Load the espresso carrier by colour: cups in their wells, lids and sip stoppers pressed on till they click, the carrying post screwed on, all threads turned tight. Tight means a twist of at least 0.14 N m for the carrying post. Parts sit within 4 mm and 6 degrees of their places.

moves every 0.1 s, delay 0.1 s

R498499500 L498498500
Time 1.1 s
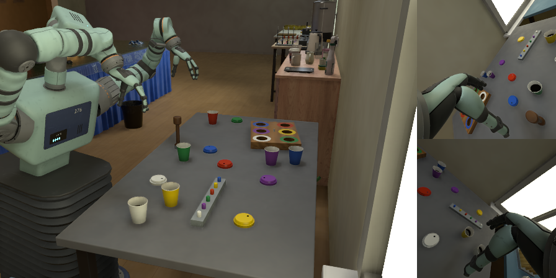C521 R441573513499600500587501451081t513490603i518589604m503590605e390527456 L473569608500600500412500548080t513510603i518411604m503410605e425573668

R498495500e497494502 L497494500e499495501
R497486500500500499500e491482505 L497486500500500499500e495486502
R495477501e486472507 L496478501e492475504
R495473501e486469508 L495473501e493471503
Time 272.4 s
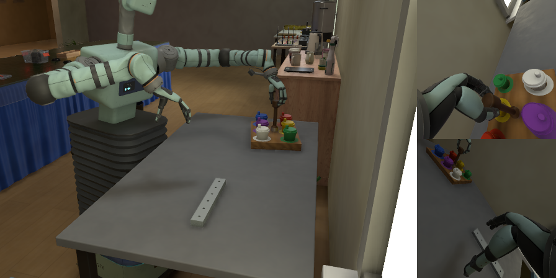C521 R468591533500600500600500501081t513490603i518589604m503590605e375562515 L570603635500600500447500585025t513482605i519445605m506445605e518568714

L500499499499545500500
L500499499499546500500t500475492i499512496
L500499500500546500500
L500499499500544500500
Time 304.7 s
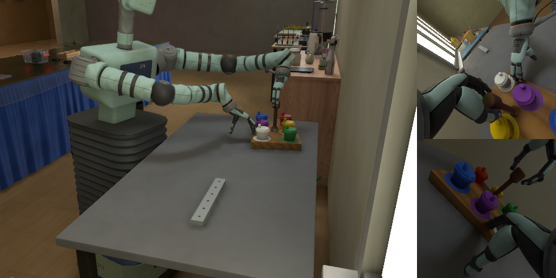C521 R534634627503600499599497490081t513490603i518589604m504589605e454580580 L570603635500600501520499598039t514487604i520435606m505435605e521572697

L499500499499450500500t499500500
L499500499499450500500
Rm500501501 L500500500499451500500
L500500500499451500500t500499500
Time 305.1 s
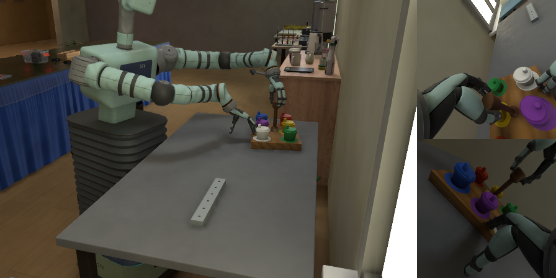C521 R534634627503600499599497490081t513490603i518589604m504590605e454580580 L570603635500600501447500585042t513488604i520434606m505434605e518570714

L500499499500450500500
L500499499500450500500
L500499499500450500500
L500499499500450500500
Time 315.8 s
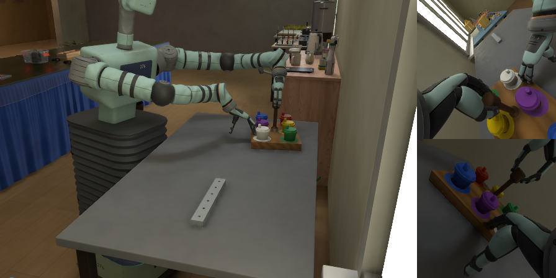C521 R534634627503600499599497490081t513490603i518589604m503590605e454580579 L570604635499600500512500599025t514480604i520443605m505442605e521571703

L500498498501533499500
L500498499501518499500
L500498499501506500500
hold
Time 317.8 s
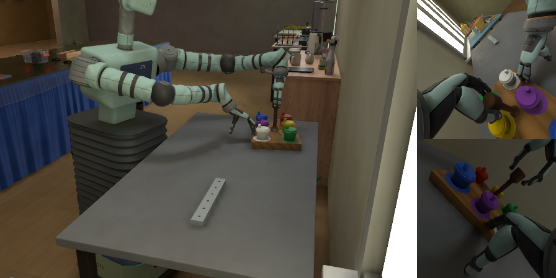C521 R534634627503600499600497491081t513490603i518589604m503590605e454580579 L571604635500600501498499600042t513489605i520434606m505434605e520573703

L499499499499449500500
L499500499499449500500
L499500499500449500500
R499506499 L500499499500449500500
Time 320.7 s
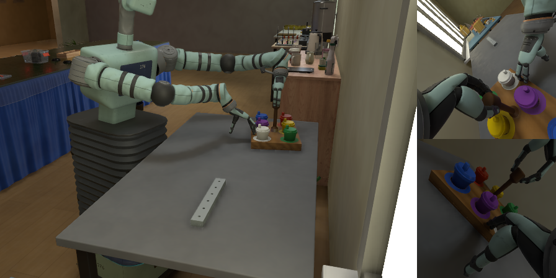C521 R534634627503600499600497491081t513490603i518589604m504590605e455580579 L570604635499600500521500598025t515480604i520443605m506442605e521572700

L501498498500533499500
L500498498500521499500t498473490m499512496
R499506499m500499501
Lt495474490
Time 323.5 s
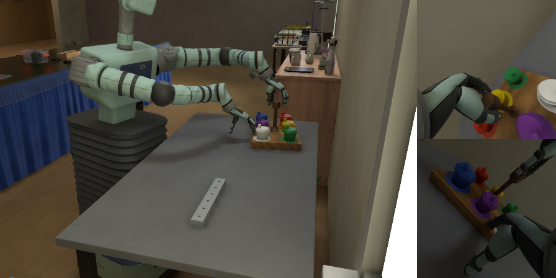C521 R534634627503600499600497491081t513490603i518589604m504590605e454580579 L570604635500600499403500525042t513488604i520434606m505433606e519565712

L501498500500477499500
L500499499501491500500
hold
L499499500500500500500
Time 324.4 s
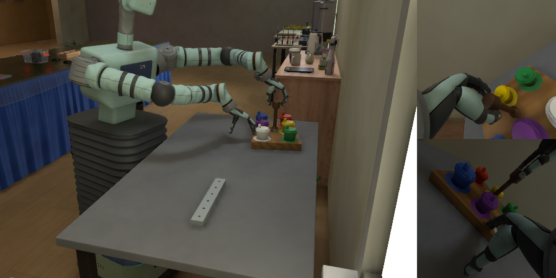C521 R534634627503600499600497491081t513490603i518589604m503590605e455580579 L570604635500600499400500498035t513485604i520438605m505437605e521564705

Lt500498500i499500500m501500500
L499500500500509500500t501490498i499502499m500503498
L499500500500520500500t502481494i499507497m500508496
L500500500500531501500t502477493i499510497m499511496
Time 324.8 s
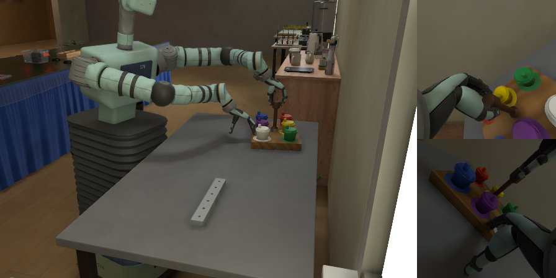C521 R534634627503600499600497491081t513490603i518589604m504590605e455580579 L570604635501600499400501505027t513481605i520441605m505440605e520564707

L500500500500540501500t501478492i499511497m500511496
L500499500500545500500t501477492m500512496
L501499500500547500500
L501499499499547500500
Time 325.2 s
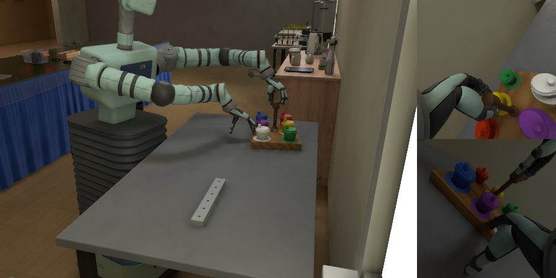C521 R534634627503600499600497491081t513490603i518589604m503590605e454580579 L570604635500600500419500558025t514479604i520442605m505441605e518566714

L501499499499547500500
L501499499500547500500
L501499499500547500500
L500499498500547500500
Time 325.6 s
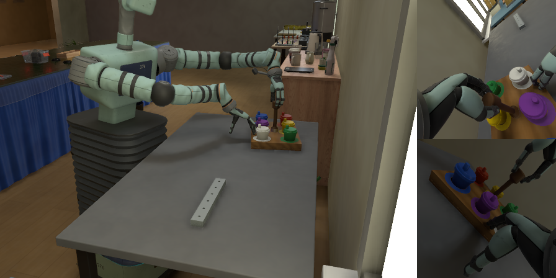C521 R534634627503600499600497491081t513490603i518589604m503590605e454580579 L570604635500600500477500597025t515480604i520443605m505442605e519571711

L500499498500547500500
L500498498500542501500t498476491m500510496
Rm500497501 L500498498500534500500
L500498498500523500500
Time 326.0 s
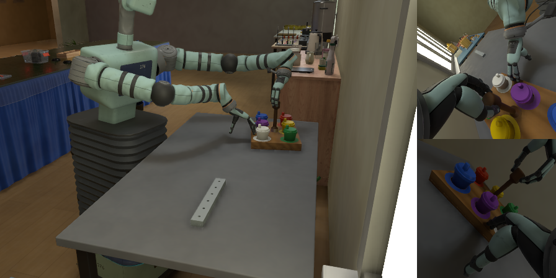C521 R534634627503600499600497491081t513490603i518589604m503590605e454580579 L570604635499600500543501590024t516479604i520442605m505442605e522570691

L499498498501510500500
hold
Lt497477492
L499499499500500500500
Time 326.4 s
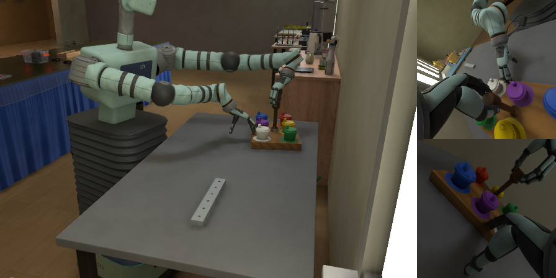C521 R534634627503600499600497491081t513490603i518589604m503590605e455580579 L570604635499600500561501579024t516479604i521442605m506441605e522567682

hold
L499499499
hold
Rm500497502 Lt496478492
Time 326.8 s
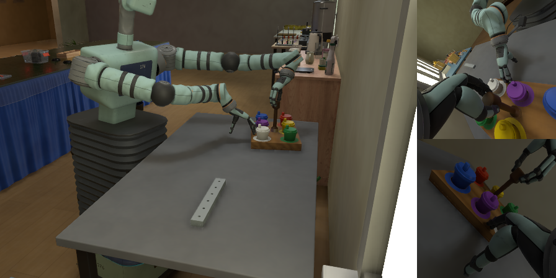C521 R534634627503600499600497491081t513490603i518589604m503590605e454580579 L570604636500600499561501579025t515479604i521442605m506441605e522567682

R499506498 Lt497487497i499506499m499506498
L499498498501499500500t500499500i500501500m500501500
L499498497501498500500t501501500i500499500m500499500
L500499498501498500500t500501500i500498500m500498500
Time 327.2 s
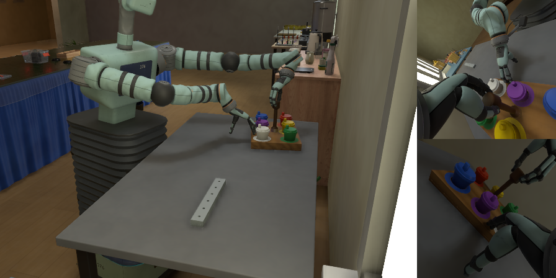C521 R534634627503600499600497491081t513490603i518589604m503590605e454580579 L570604635500600500560500580027t515481604i521441605m506441605e522567682

Rm500497502 L500499499500493500500t500501500i500498500m500498500
L499499499500482500500t499501500i500497500m500497500
R498506499 L499499500500470500500t498506500i500494500m500494500
L499499500500459501500t497506499i499495500m500495500
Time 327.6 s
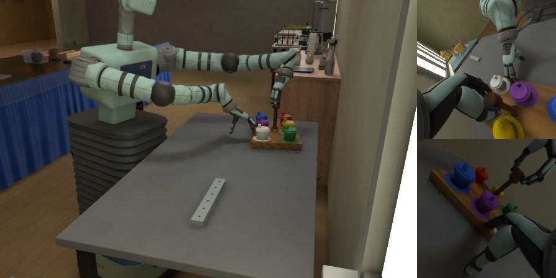C521 R534634627503600499600497491081t513490603i518589604m504589605e454580579 L571604635500600500543500590033t515484605i521438605m506438605e522569689

L499499500500453501500t498505500m500497500
Rm500498502 L499499500500451500500t499501500
L499499500499451500500
L499500499499451500500
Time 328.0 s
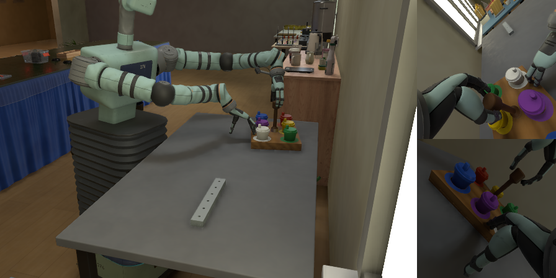C521 R534634627503600499600497491081t513490603i518589604m503590605e454580579 L570604635500600501473499596042t513488604i520434605m506434605e519571709

L499500499500452500500
L500499499500452500500t499500500
L500499499500451500500
L500499499499450500500
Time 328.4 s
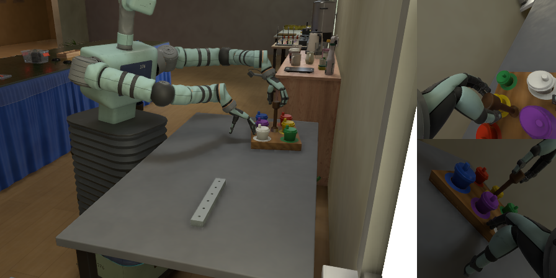C521 R534634627503600499600497491081t513490603i518589604m503590605e454580579 L570604635499600500415499553041t513488604i520434605m506434605e518565715

Rm500497502 L500499500500454499500
L501499500501462499500
R499505499 L501498499500474500500
L500498499500488500500
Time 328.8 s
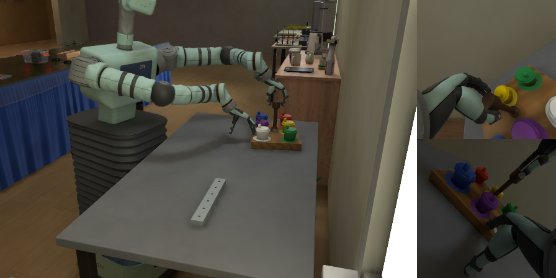C521 R534634627503600499600497491081t513490603i518589604m504590605e454580579 L570604635501600499400501494041t513488604i520434605m506434605e521563705

hold
hold
hold
Lt500495500i500505500m500505500
L500500500500502500500t500489500i500511500m500510500
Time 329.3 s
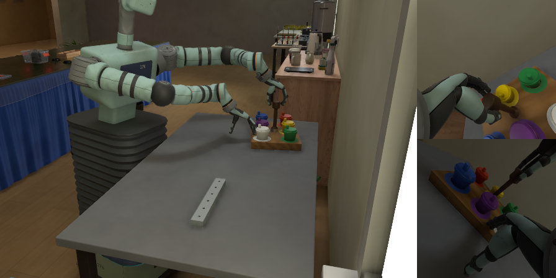C521 R534634627503600499600497491081t513490603i518589604m503589606e455580579 L570603635501600499401501488041t513488604i520434605m506434605e521562703

Lt500488500i500512500m500512500
Rm500498501 L500499500500503501500t500497500i500501500m500501500
L499499499500513501500t501488497i499504499m499505498
L500499500500499500500t502477493i498509497m499509496
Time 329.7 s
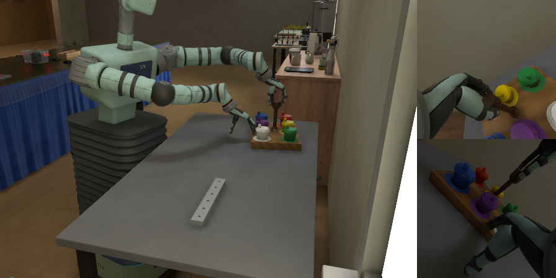C521 R534634627503600499600497491081t513490603i518589604m503589605e455580579 L570604635500600499400500498027t513481605i520441606m505441605e521563705

L500499500t502473490i498513496m499513495
Lt502475491
Lt502473490i499514496m500515495
Rm500498502
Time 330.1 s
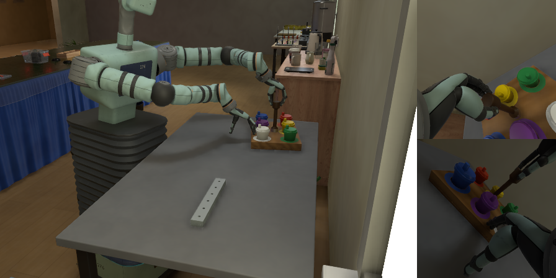C521 R534634627503600499600497491081t513490603i518589604m504590605e455580579 L570604635500600499401500490025t513479604i520442605m504441605e521563703

L500499500500502500500t503471489i498515495m500515494
L500499500500512500500t503469487m500516493
L500499500500524500500i497515495
L500499500500529500500i498515495
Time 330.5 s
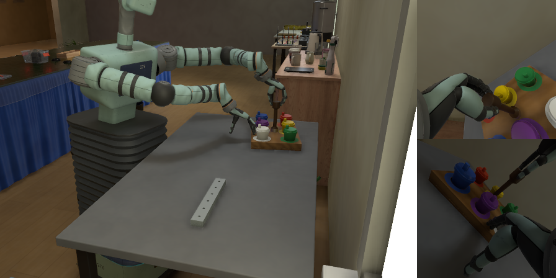C521 R534634627503600499600497491081t513490603i518589604m503590606e455580579 L570604635500600499400500503024t513479604i520443605m505442605e521563705

R498506499m501499501 L500499500500529500500
L501499500500529500500
L501499500499530500500
R499506498 L500499500499530500500
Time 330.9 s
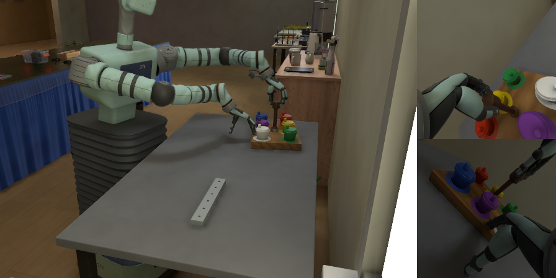C521 R534634627503600499599497491081t513490603i518589604m504590605e454580579 L570604635500600500411500546024t513480604i521443605m506442605e519565713

L501499499500528500500
Rm500498501 L501498499500517500500
hold
hold
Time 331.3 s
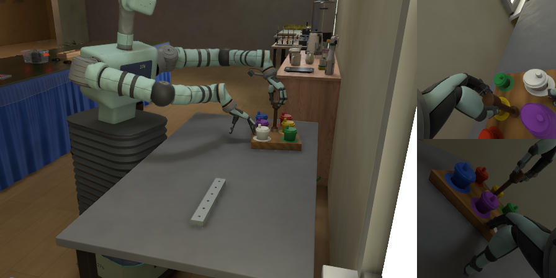C521 R534634627503600499599497491081t513490603i518589604m504590605e454580579 L570604635500600500430500571024t514480604i521443605m506442605e517566715

hold
Rm500498502 L500499499
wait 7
Lt500477492i498510497m499511496
Lt500493498i499503499m500503499
Lt500501500i500499500m500499500
Lt500501500i500499500
Lt500501500i500498500m500498500
Lt500501500i500497500m500497500
Rm499498502 Lt500503500i500496500m500496500
Li500498500m500498500
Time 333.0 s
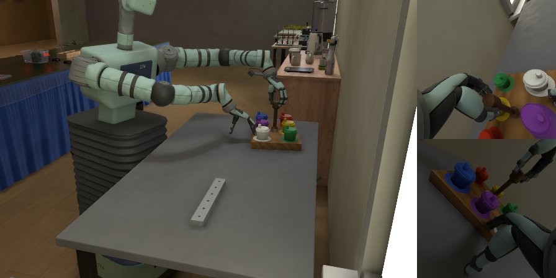C521 R534634627503600499600497491081t513490603i518589604m504590605e454580579 L570604635500600499430500571032t514484605i521439605m505438605e517566715

hold
Lt499500500
R499505498 Lt499499500
Li499500500
Lt500499500
Lt500496500i500503500m500503500
L500499501500501500500t500495500i500504500m500505500
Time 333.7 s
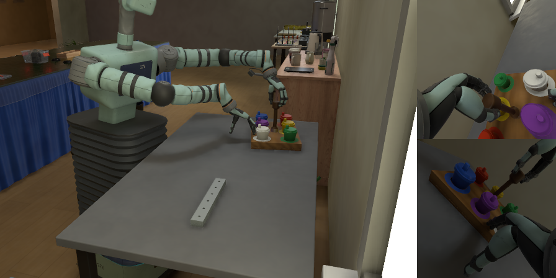C521 R534634627503600499600497491081t513490603i518589604m503589605e454580579 L570604635500600499430500571034t513484605i520438605m505438605e517566715

L500499501500502500500t500495500i500504500m500505500
L501499500500503500500t499500500i500505500m500505500
Rm500498501 L501499500500505500500t500494499i499503500m500503499
L500499500500515500500t501482495i499507498m500507497
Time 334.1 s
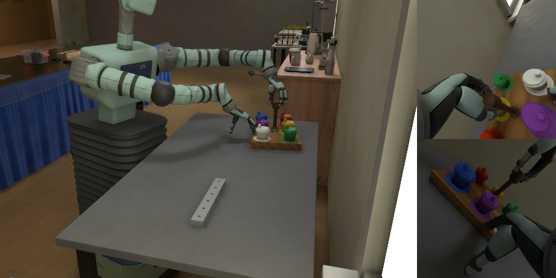C521 R534634627503600499600497491081t513490603i518589604m504589605e454580579 L571604635500600499434500575028t513482605i520442606m505442606e517567716

L499499500500528500500t502472490i498511496m499511495
L500499500500540500500t502472490i498513496m499512495
L500499499500548500500t502472490i498514496m499513495
L500498499500551500500t501473490i498515496m500513495
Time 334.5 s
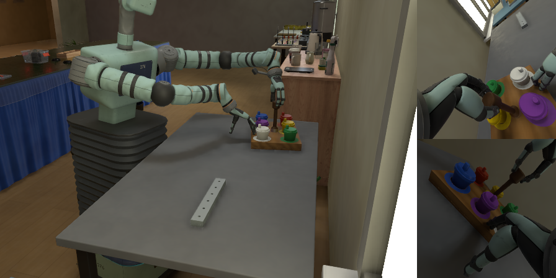C521 R534634627503600499600497491081t513490603i518589604m504589605e454580579 L570604636499600500475500597025t514479604i520442605m505442605e518570713

L500498499500550500500
Rm499499501 L500498499500543500500
L500498499500532499500
R498505499 L500498499500517499500
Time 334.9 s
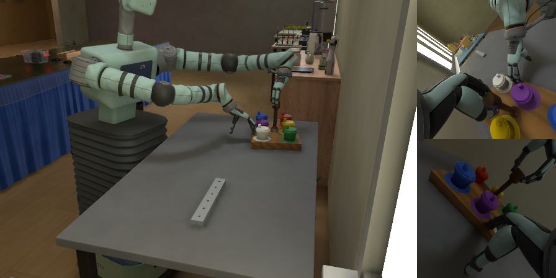C521 R534634627503600499600497491081t513490603i518589604m504589605e454580579 L570604635499600499542501591024t514479604i519442605m505442605e522571694

L499498499501506500500
Rm500499502
Lt499473490
R498506498 Lt499481494i499511497m500509497
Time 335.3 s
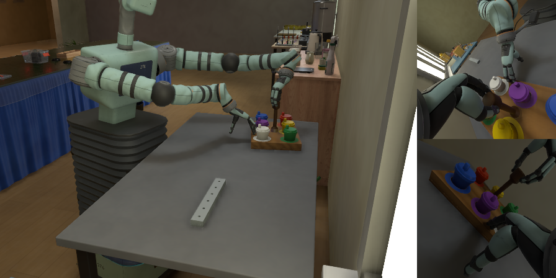C521 R534634627503600499600497491081t513490603i518589604m503590605e454580579 L570604635499600499551501586024t515479604i519442605m505443605e522569687

L500498499500499499500t500494499i500503499m500503499
R499505498 L500499499500498500500t501500500i500499500m500499500
L500499500501497500500t500501500i500498500
Rm500498501 L500499500501495500500t500501500i499498500m500498500
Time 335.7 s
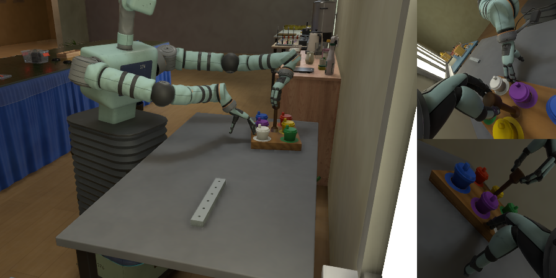C521 R534634627503600499600497491081t513490603i518589604m503590606e454580579 L570604635499600499549501587028t515481605i520440605m505441605e522569688

L499499500500486500500t500502500i499498500m500498500
L499499500500475500500t500506500i500494500m500494500
L499499500500465500500t499507500m500494500
L500499500500458500500t499504500
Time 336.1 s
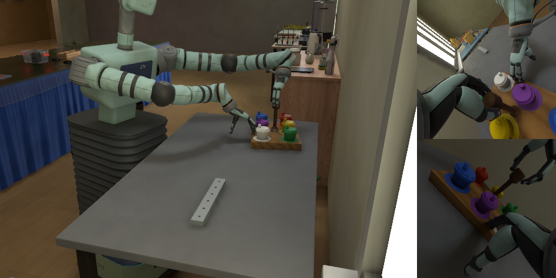C521 R534634627503600499600497491081t513490603i518589604m504589605e454580579 L571604635499600500523500597036t514485605i519436606m505437605e522571697

L499499500500455500500t499501500
Rm500499501 L499499500499454500500t499500500
L499500500499454500500
L499500499500455500500
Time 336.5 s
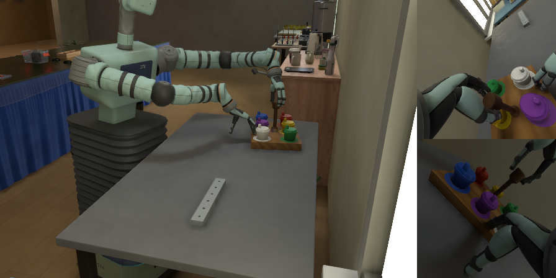C521 R534634627503600499600497491081t513490603i518589604m504590605e454580579 L570604635500600500456500590041t513488605i520433606m505434605e518569713

L500499499500455500500
L500499499500454500500
Rm499499502 L500498499500454500500
L500498500500456499500
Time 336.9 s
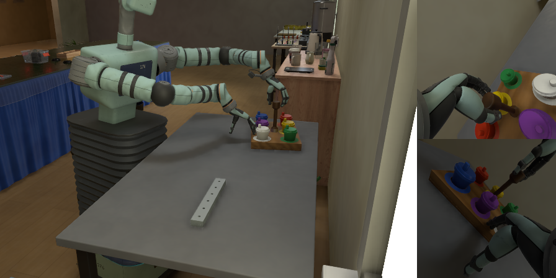C521 R534634627503600499600497491081t513490603i518589604m504590605e454580579 L570604635500600499405500533042t513488605i520433606m505434605e519564712

L500499500500462499500
L500499499500471500500
L500499499500485500500
hold
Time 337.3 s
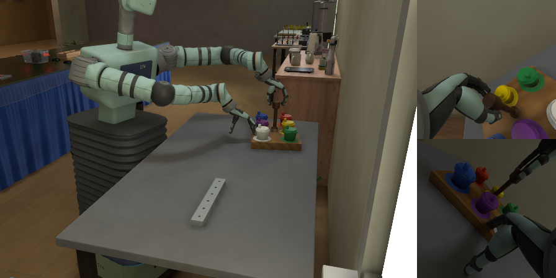C521 R534634627503600499600497491081t513490603i518589604m503590605e454580579 L570603635501600499400501492042t513488605i520433606m505434605e521563705

hold
Lt500496500i500503500m500504500
Rm500499501 L500499499500501501500t500491500i500509500m500509500
L500499499500502501500t500488500i500512500m500512500
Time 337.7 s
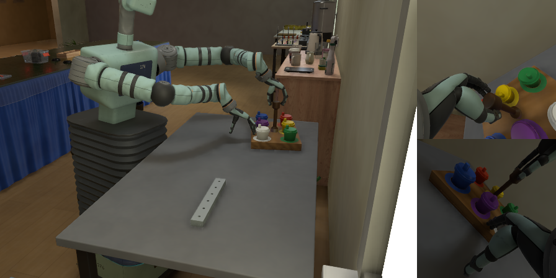C521 R534634627503600499600497491081t513490603i518589604m503590605e454580579 L570603635501600499400501491035t513485605i520437606m505438605e521562704

L500499500500504500500t500496499i500502499m500502499
L500499500500513500500t500488497i500503499m500504498
L500500500500523500500t501478493i499508497m500508496
L500499500500534500500t502473490i499512496m500512495
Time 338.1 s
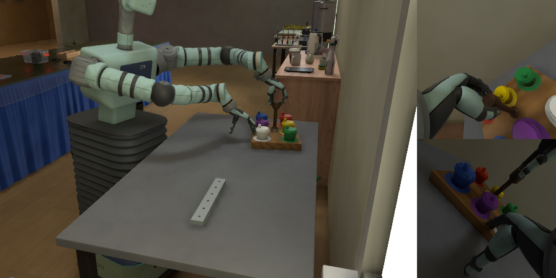C521 R534634627503600499600497491081t513490603i518589604m504590605e454580579 L570604635500600499401500511026t514480604i520442605m505442605e520563708

L500499500500542500500i499511497
L501499500500546500500t502473490i498512497m500514495
L501499500500546500500i498512497
L501499500499546500500
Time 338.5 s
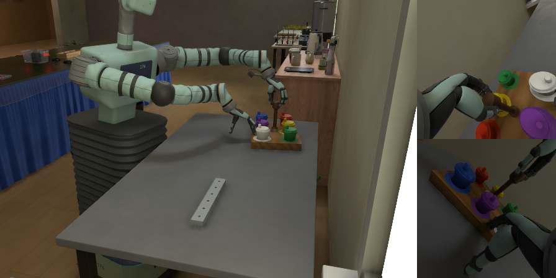C521 R534634627503600499600497491081t513490603i518589604m503590605e454580579 L570604635499600500423500564024t514479604i520442605m506442605e518565715

L501499500499546500500t501473490m499513495
L501499499499546500500
L500498499500546500500
L500498499500547500500t496474490i499513496
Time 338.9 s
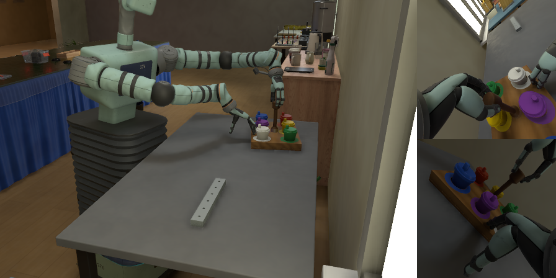C521 R534634627503600499600497491081t513490603i518589604m503590605e454580579 L570604635499600500481500598024t518479604i520442605m505443605e519570712

L500498499499546500500
L499498499499539500500t491475491i499515496m501511496
L498498499500530500500
L499499500500500500500t485477491
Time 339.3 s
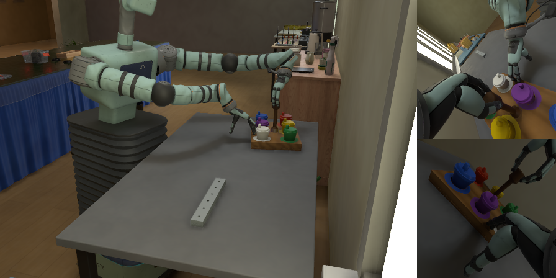C521 R534634627503600499600497491081t513490603i518589604m504590605e454580579 L570604635499600499546502589020t525476603i520442605m504444605e522570691

hold
Lt483476490i499512496
hold
hold
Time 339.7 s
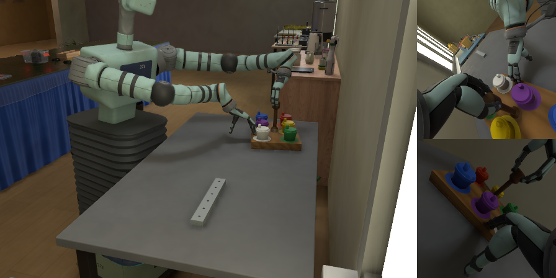C521 R534634627503600499600497491081t513490603i518589604m503590605e454580579 L570604635499600498536502593021t522477604i520443605m504443605e522571695

L501499499500501500500t483476490m501512495
L501499499500506500500t483474488i498513496m501514494
Rm500498501 L501499499501511500500t483473488
L501499499501513500500
